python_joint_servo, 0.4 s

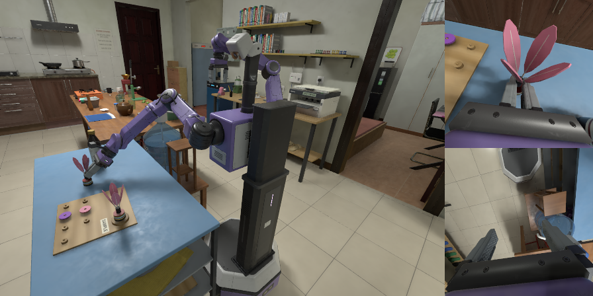R joints 154 20 66 73 21 -141 105, 414 -93 457, 0 0 -100, 0 100 0, 94. L joints 114 -4 -51 100 -2 -10 -99, 416 672 54, -1 77 -64, 100 2 0, 15. Torso joints 601. Base. Camera -617 675 604, 71 -56 -42, -61 -79 4
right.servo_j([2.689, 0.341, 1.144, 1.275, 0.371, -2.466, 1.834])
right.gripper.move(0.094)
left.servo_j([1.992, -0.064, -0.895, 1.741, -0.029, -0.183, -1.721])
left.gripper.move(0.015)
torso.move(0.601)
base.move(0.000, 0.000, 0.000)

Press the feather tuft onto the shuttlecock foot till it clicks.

right.servo_j([2.688, 0.339, 1.144, 1.273, 0.372, -2.467, 1.834])
left.servo_j([1.968, -0.061, -0.892, 1.732, -0.025, -0.174, -1.713])
left.gripper.move(0.000)
